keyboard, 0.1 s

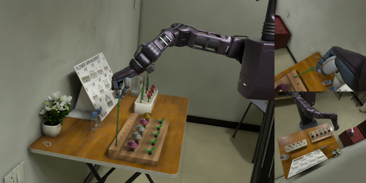R -44 368 1052, -8 100 -1, -99 -8 -14, 0, tips 13 30 104, 14 43 106, 6 37 57, -8 34 52, -18 33 46. Base. Camera 616, 2 31 95, 100 -7 0

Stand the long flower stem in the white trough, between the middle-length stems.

> d2 r12 w12
